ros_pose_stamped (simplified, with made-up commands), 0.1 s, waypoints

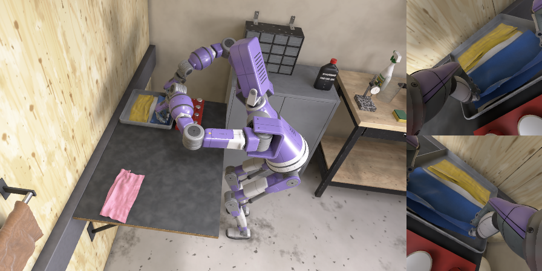R 564 -237 936, -16 0 -99, 99 -3 -16, 0, tips 15 38 125, 23 49 125, 4 48 126, -12 47 122. L 572 -39 936, -17 1 -99, -99 3 17, 0, tips 14 -38 125, 22 -49 125, 4 -51 126, -12 -47 122. Base. Camera 358 1168 1980, -1 -73 -69, -99 -8 9
right_pose: {position: {x: 0.5641, y: -0.2370, z: 0.9364}, orientation: {x: -0.716, y: -0.694, z: 0.057, w: 0.057}}
right_gripper: {position: 0.0000}
right_thumb: {thumb_x: 0.0152, thumb_y: 0.0385, thumb_z: 0.1248}
right_index: {index_x: 0.0229, index_y: 0.0493, index_z: 0.1254}
right_middle: {middle_x: 0.0044, middle_y: 0.0477, middle_z: 0.1259}
right_ring: {ring_x: -0.0123, ring_y: 0.0467, ring_z: 0.1220}
left_pose: {position: {x: 0.5718, y: -0.0388, z: 0.9360}, orientation: {x: 0.694, y: -0.715, z: -0.061, w: 0.058}}
left_gripper: {position: 0.0000}
left_thumb: {thumb_x: 0.0141, thumb_y: -0.0381, thumb_z: 0.1254}
left_index: {index_x: 0.0224, index_y: -0.0494, index_z: 0.1253}
left_middle: {middle_x: 0.0044, middle_y: -0.0505, middle_z: 0.1262}
left_ring: {ring_x: -0.0122, ring_y: -0.0471, ring_z: 0.1219}
base: {forward: 0.0000, left: 0.0000, turn_left: 0.000}

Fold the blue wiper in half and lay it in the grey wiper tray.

right_pose: {position: {x: 0.5630, y: -0.2371, z: 0.9323}, orientation: {x: -0.715, y: -0.694, z: 0.056, w: 0.062}}
right_gripper: {position: 0.0005}
right_thumb: {thumb_x: 0.0161, thumb_y: 0.0546, thumb_z: 0.1192}
right_index: {index_x: 0.0203, index_y: 0.0389, index_z: 0.1215}
right_middle: {middle_x: 0.0041, middle_y: 0.0424, middle_z: 0.1236}
left_pose: {position: {x: 0.5702, y: -0.0381, z: 0.9318}, orientation: {x: 0.694, y: -0.715, z: -0.061, w: 0.058}}
left_thumb: {thumb_x: 0.0170, thumb_y: -0.0580, thumb_z: 0.1181}
left_index: {index_x: 0.0204, index_y: -0.0401, index_z: 0.1212}
left_middle: {middle_x: 0.0049, middle_y: -0.0443, middle_z: 0.1227}
base: {forward: 0.0001, left: -0.0002, turn_left: 0.000}
